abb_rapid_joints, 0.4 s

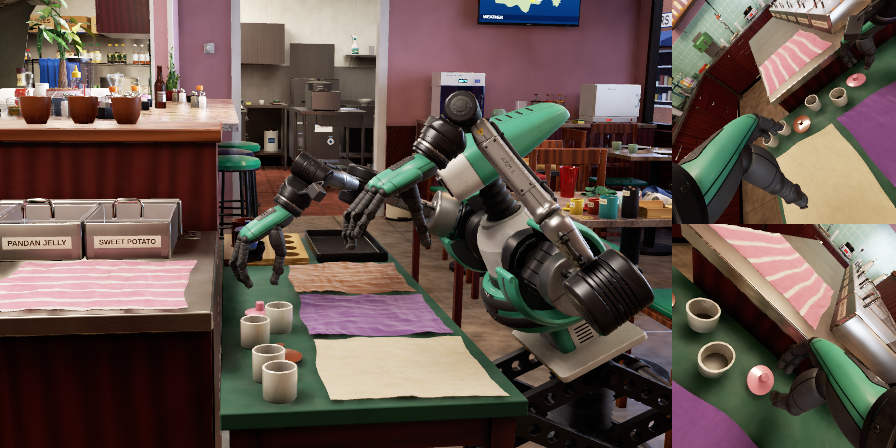R joints 136 7 -86 73 76 -81 59, 663 94 68, -2 2 -100, 99 16 -2, 33, tips 15 23 125, 24 71 126, 6 71 125, -10 41 66, -21 39 60. L joints 150 82 -69 111 95 -104 30, 480 358 195, 0 0 -100, -100 0 0, 96, tips 15 12 123, 21 -106 124, 4 -106 125, -13 -107 122, -28 -104 102. Torso joints 28. Base. Camera 717 1493 432, -13 -97 -18, -99 13 2
T_ROB_R: MoveAbsJ [136.1,6.8,-86.1,72.6,75.6,-80.9,58.6], vmax, fine, tool0;
T_ROB_R: g_MoveTo 33.3;
T_ROB_R: Set_thumb [14.9,22.7,124.7];
T_ROB_R: Set_index [23.9,71.0,125.8];
T_ROB_R: Set_middle [6.3,71.1,125.3];
T_ROB_R: Set_ring [-10.0,40.5,66.3];
T_ROB_R: Set_little [-21.1,39.0,59.6];
T_ROB_L: MoveAbsJ [149.5,81.5,-69.3,111.1,94.9,-104.5,30.2], vmax, fine, tool0;
T_ROB_L: g_MoveTo 96.0;
T_ROB_L: Set_thumb [15.1,12.0,123.1];
T_ROB_L: Set_index [21.1,-105.7,124.2];
T_ROB_L: Set_middle [4.0,-106.2,125.3];
T_ROB_L: Set_ring [-12.5,-106.9,121.5];
T_ROB_L: Set_little [-28.1,-104.4,102.2];
Set_torso [28.4];
Set_base [0.0,0.0,0.0];

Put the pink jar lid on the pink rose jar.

T_ROB_R: MoveAbsJ [135.5,4.6,-86.1,70.4,75.1,-80.2,58.8], vmax, fine, tool0;
T_ROB_R: g_MoveTo 33.7;
T_ROB_R: Set_thumb [15.0,22.0,124.7];
T_ROB_R: Set_index [23.8,71.6,125.8];
T_ROB_R: Set_middle [6.3,71.2,125.3];
T_ROB_R: Set_ring [-10.1,40.7,65.9];
T_ROB_R: Set_little [-20.8,38.8,59.5];
